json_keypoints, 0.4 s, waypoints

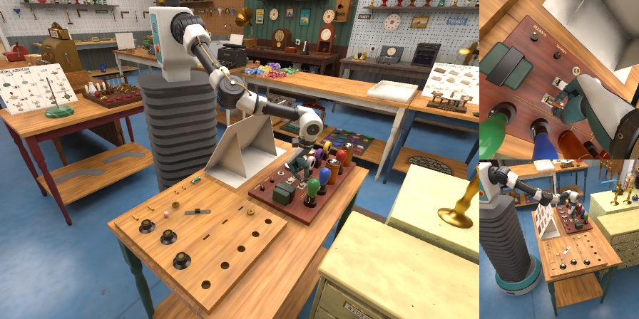R 278 -676 34, 22 -46 -86, -33 79 -51, 1, tips 15 35 124, 16 56 125, 6 45 63, -10 42 56, -22 42 51. Base. Camera -312 -1276 597, 39 76 -51, 90 -45 1
{"arm": {"points": [251.7, -620.7, 137.1, 281.2, -684.6, 39.4, 274.3, -668.0, 28.7], "thumb": [15.4, 34.6, 123.6], "index": [16.3, 56.5, 125.2], "middle": [6.3, 44.8, 62.8], "ring": [-10.2, 42.5, 56.1], "little": [-21.8, 41.6, 51.3]}, "base": [0.0, 0.0, 0.000]}

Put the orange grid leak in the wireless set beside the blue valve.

{"arm": {"points": [250.5, -621.0, 130.2, 281.6, -684.4, 32.7, 275.2, -668.5, 22.3], "thumb": [16.7, 45.7, 119.9], "index": [17.7, 48.1, 122.1], "middle": [6.3, 44.8, 62.7], "ring": [-10.6, 42.0, 55.8], "little": [-21.4, 41.6, 51.2]}, "base": [0.1, -0.1, 0.001]}
